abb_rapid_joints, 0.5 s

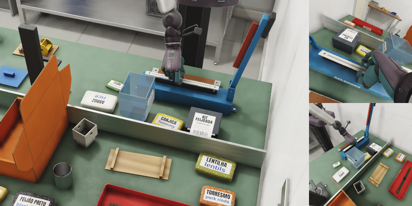R joints 60 60 52 106 67 -17 -88, 586 -100 913, 9 31 -95, 96 -28 0, 7, tips 17 31 107, 18 61 108, 6 44 63, -10 42 56, -22 41 52. Torso joints 740. Base. Camera 1840 -242 2055, -70 2 -71, 0 100 4
MoveAbsJ [59.7,59.9,52.5,105.7,67.0,-16.5,-87.8], vmax, fine, tool0;
g_MoveTo 6.9;
Set_thumb [17.5,31.0,106.9];
Set_index [18.4,61.3,108.2];
Set_middle [6.4,44.5,62.7];
Set_ring [-10.4,42.4,56.4];
Set_little [-21.7,41.3,51.6];
Set_torso [740.4];
Set_base [0.0,0.0,0.0];

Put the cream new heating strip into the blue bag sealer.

MoveAbsJ [60.0,63.4,52.7,105.1,62.3,-17.5,-86.1], vmax, fine, tool0;
g_MoveTo 0.0;
Set_thumb [18.0,40.4,102.2];
Set_index [19.6,51.5,103.3];
Set_middle [6.4,44.6,63.2];
Set_ring [-10.6,42.6,56.0];
Set_little [-21.0,40.5,52.3];
Set_base [0.2,0.0,0.0];
